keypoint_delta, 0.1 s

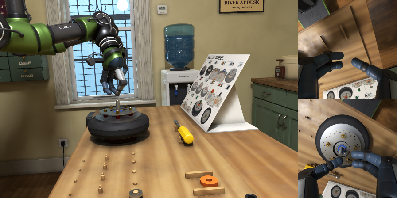R -116 131 798, 0 100 0, -58 0 81, 16, tips 0 -17 130, 12 16 131, -12 16 130. L -138 116 1153, 0 100 0, 42 0 91, 16, tips 0 17 129, 12 -16 131, -12 -16 131. Base. Camera 284, -1 18 98, 100 4 0

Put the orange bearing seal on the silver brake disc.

R510497485496499492506499508t500500500i500500500m500500500 L500500500502500504498500496t500500500i500500500m500501500 B500500500
